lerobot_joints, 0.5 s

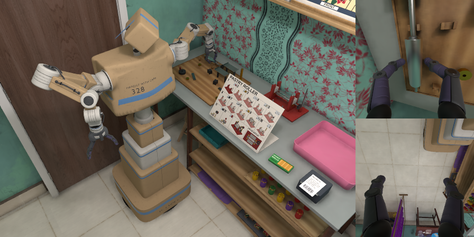R joints -14 134 16 133 -56 27 64, 273 -383 229, 0 0 -100, 0 100 0, 126, tips 0 -74 146, 0 74 147. L joints 96 134 -121 43 -53 16 98, -214 776 35, 1 26 -97, 0 -97 -26, 41, tips 0 29 146, 0 -29 147. Torso joints 506. Base. Camera 1260 -642 1345, -58 42 -69, 60 80 -2
{"right_j1.pos": -13.7, "right_j2.pos": 134.0, "right_j3.pos": 16.1, "right_j4.pos": 133.1, "right_j5.pos": -56.0, "right_j6.pos": 27.1, "right_j7.pos": 63.8, "right_grip.pos": 100, "right_thumb_x.pos": 0.0, "right_thumb_y.pos": -74.4, "right_thumb_z.pos": 146.1, "right_index_x.pos": 0.0, "right_index_y.pos": 73.6, "right_index_z.pos": 146.7, "left_j1.pos": 95.8, "left_j2.pos": 133.7, "left_j3.pos": -120.5, "left_j4.pos": 42.7, "left_j5.pos": -52.7, "left_j6.pos": 16.1, "left_j7.pos": 97.6, "left_grip.pos": 33, "left_thumb_x.pos": 0.0, "left_thumb_y.pos": 28.9, "left_thumb_z.pos": 145.9, "left_index_x.pos": 0.0, "left_index_y.pos": -29.1, "left_index_z.pos": 146.9, "t1.pos": 505.6, "forward.pos": 0.0, "left.pos": 0.0, "turn_left.pos": 0.0}

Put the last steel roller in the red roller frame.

{"right_j1.pos": -13.8, "right_j2.pos": 134.0, "right_j3.pos": 16.2, "right_j4.pos": 133.1, "right_j5.pos": -56.0, "right_j6.pos": 27.1, "right_j7.pos": 63.9, "right_grip.pos": 100, "right_thumb_x.pos": 0.0, "right_thumb_y.pos": -74.4, "right_thumb_z.pos": 146.1, "right_index_x.pos": 0.0, "right_index_y.pos": 73.6, "right_index_z.pos": 146.8, "left_j1.pos": 96.5, "left_j2.pos": 133.1, "left_j3.pos": -121.6, "left_j4.pos": 41.3, "left_j5.pos": -52.5, "left_j6.pos": 16.7, "left_j7.pos": 97.3, "left_grip.pos": 16, "left_thumb_x.pos": 0.0, "left_thumb_y.pos": 19.4, "left_thumb_z.pos": 144.9, "left_index_x.pos": 0.0, "left_index_y.pos": -16.6, "left_index_z.pos": 145.4, "t1.pos": 505.6, "forward.pos": 0.0, "left.pos": 0.0, "turn_left.pos": 0.0}
